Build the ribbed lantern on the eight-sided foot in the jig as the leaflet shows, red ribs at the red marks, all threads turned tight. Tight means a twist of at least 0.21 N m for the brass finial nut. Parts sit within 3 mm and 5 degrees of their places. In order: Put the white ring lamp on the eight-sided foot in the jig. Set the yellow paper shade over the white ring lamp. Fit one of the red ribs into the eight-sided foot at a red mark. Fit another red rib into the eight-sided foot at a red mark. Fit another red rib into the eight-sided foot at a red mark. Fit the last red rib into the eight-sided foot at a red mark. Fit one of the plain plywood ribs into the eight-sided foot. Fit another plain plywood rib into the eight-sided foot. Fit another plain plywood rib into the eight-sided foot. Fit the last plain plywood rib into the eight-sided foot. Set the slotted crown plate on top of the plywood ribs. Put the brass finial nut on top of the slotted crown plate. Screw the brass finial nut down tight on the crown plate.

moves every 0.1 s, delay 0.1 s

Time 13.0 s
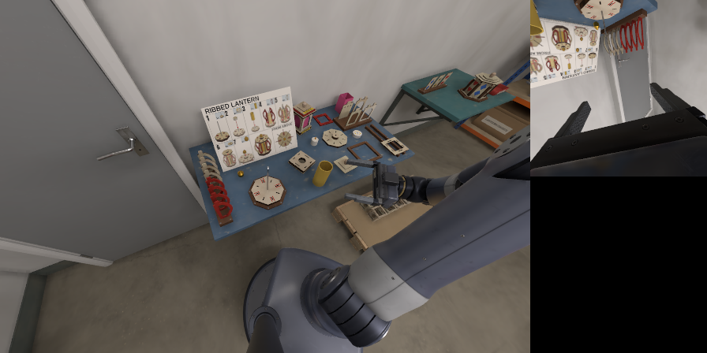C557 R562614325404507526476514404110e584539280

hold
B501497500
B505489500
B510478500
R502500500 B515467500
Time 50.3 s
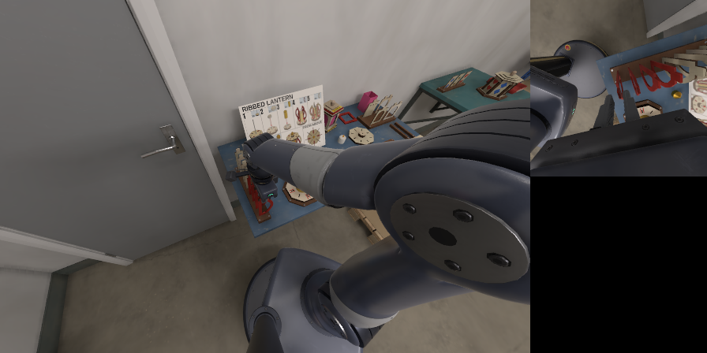C557 R497636319500600500458500591019e535525263

R501518500
R501514499500500500481
R501507499
hold
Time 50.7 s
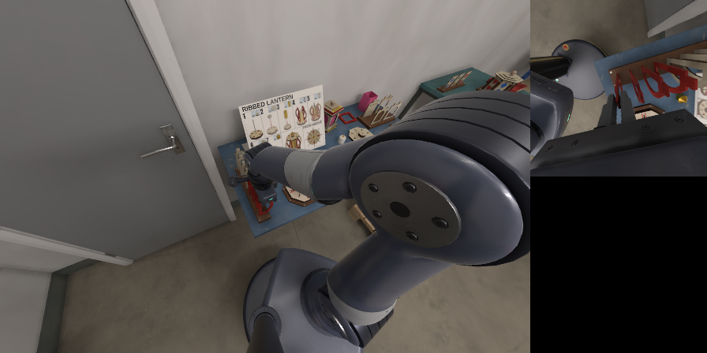C557 R497643319500600500458500591006e532527268

hold
R501498499
R501489499
R501477500
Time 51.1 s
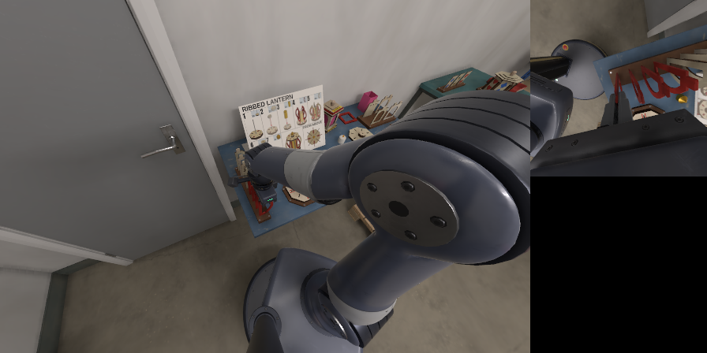C557 R497643319500600500458500591004e532527268

R501460500
R503446502501500501500
R510440507503499501500
R518441514506500501500
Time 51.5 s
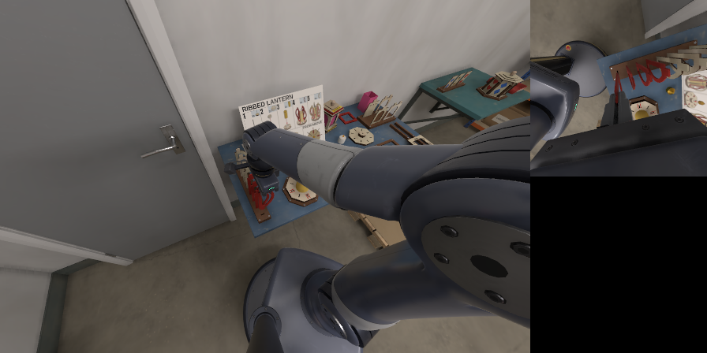C557 R497627320500600501458499591004e538525259

R532455525511500502500
R546468535514500503500
R553476539513500503500
R553477538509500501500
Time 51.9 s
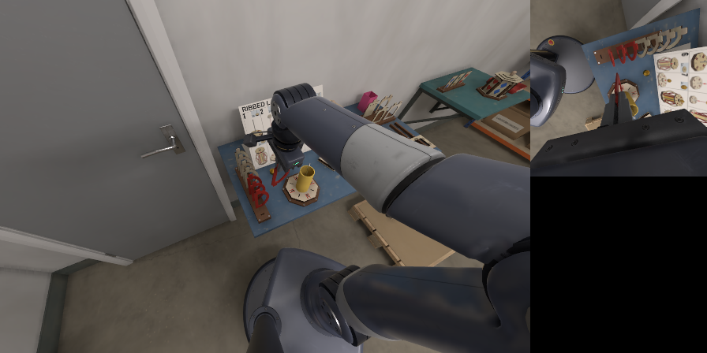C557 R513606332495598517458482589004e545523248

R554477537
R554478537499501499500
R554479535492500498500
R552485532487500497500
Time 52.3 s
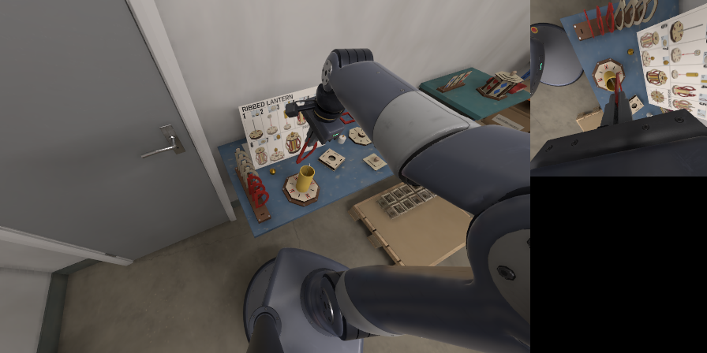C557 R535596348495598520459480589004e545523251

R544512526487500497500
R533541519490500497500
R520559511493500498500
R510564505496500499500
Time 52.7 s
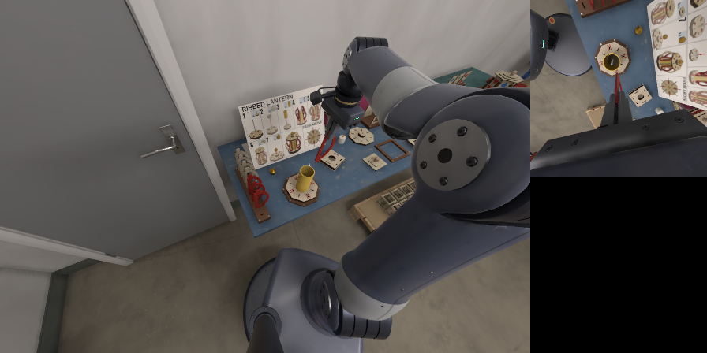C557 R551601357499600504458496591004e547527272

R505564501
R503558500500500499500
R501544499
R500529499
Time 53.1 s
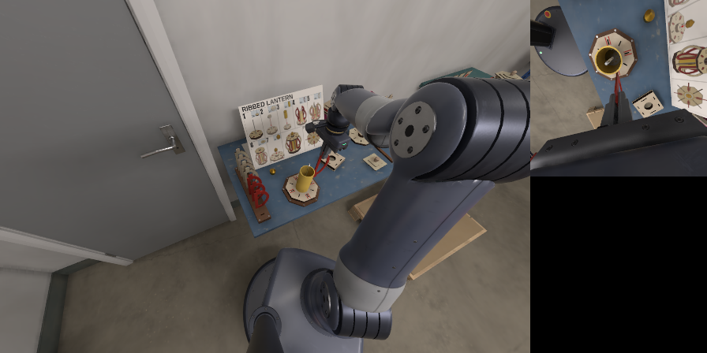C557 R554628359500600500458500591004e549531284

R500513499
hold
hold
hold
hold
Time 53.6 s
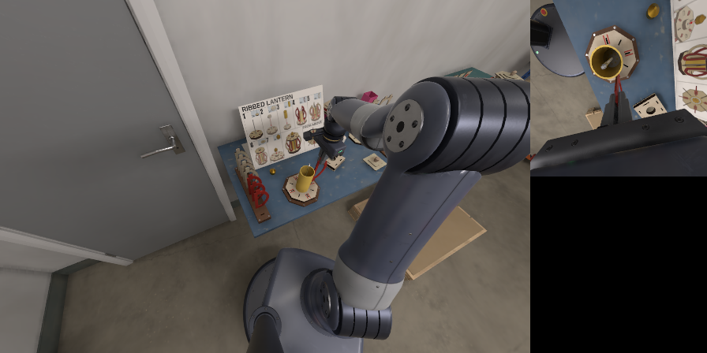C557 R554636359500600500458500591004e549533287

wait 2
R500500498
R498501497
R496502496
R496502496
R498503497
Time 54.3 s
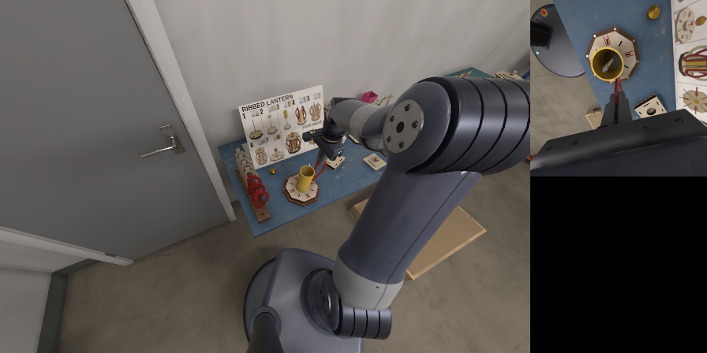C557 R553636358500600500458500591004e548533287

R500504498
R500505498
R500505498
R500505499
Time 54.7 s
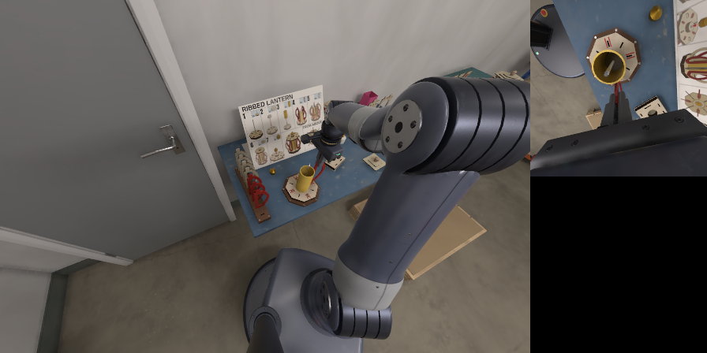C557 R552638357500600500458500591004e548533287

R500505499
R500506499
R500506499
R501505499
